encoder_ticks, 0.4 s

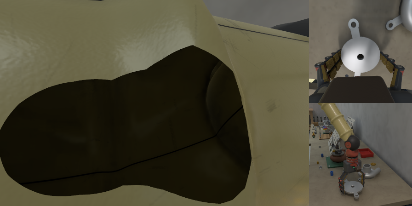R joints 69 64 27 51 0 38 -146, 287 -675 20, 0 0 -100, 97 -23 0, 116. Torso joints 412. Base. Camera 115 -308 672, 63 -4 -78, 5 -99 9
2836,2774,2352,2625,2051,2485,382,116,412,0,0,2048

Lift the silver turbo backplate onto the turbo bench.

2835,2786,2350,2616,2046,2481,388,132,412,0,0,2048
